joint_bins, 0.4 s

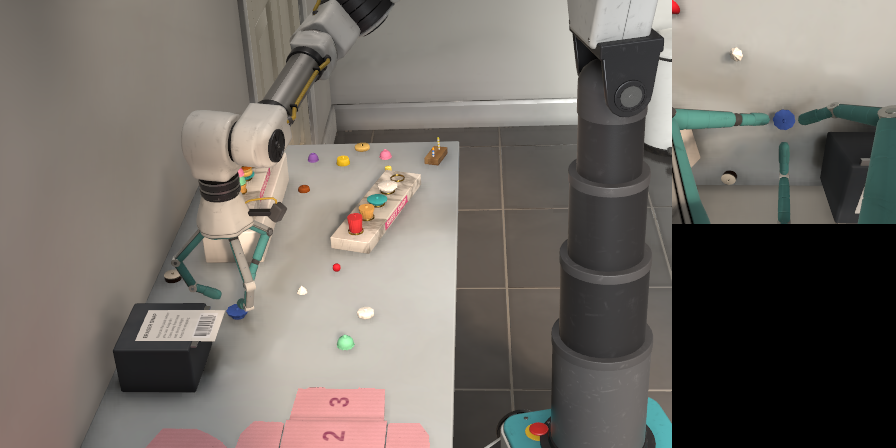R joints 54 14 -83 72 57 -78 14, 588 -18 13, 0 0 -100, 70 71 0, 43, tips 0 -28 168, 24 14 167, -24 14 167. Torso joints 491. Base. Camera 589 1445 964, -10 -87 -49, -99 15 -8

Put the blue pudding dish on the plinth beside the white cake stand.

124 123 126 114 126 137 123 61 128 129 128 127 128 128 129 128 128 128 128 128 128
